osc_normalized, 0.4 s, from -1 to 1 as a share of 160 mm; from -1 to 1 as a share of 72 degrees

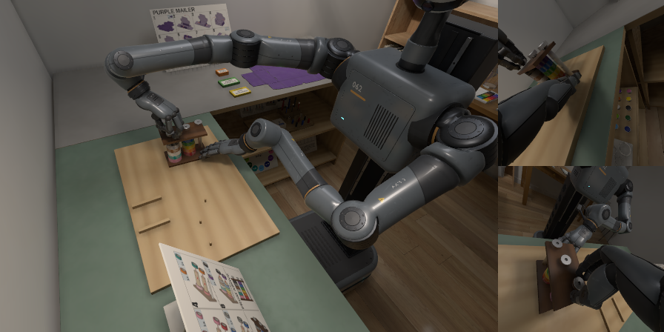R 621 -301 144, 0 0 -100, -72 69 0, 30, tips 17 23 124, 26 70 125, 6 70 125, -13 40 67. L 447 -219 5, 4 -4 -100, -69 72 -6, 28, tips 58 -103 74, 33 -143 96, 6 -153 101, -22 -144 97. Base. Camera 707 388 660, -34 -62 -71, -90 44 5

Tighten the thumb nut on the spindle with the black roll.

[-0.004, 0.002, -0.010, -0.004, 0.003, -0.038, 0.67, 0.000, 0.045, 0.000, -0.001, -0.036, -0.004, 0.000, -0.054, -0.004, 0.000, 0.000, 0.000, 0.000, 0.000, 0.000, 0.000, 0.000, 0.000, 0.73, 0.000, 0.000, 0.000, 0.000, 0.000, 0.000, 0.000, 0.000, 0.000, 0.000, 0.000, 0.000, 0.000, 0.000, 0.000]
